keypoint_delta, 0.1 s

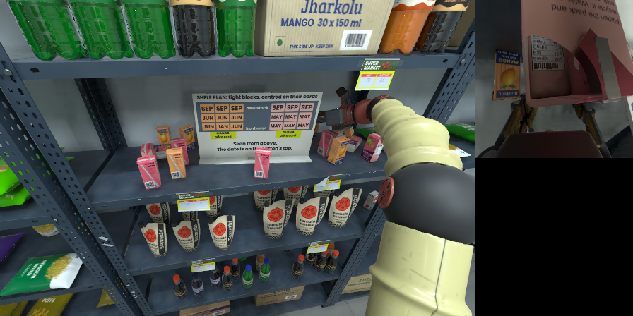R 265 295 755, -62 39 68, -75 -5 -66, 63. Base. Head -10 32. Camera 397, 0 53 85, 100 0 0

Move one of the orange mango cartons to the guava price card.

R489504508507503501505506503 E500501
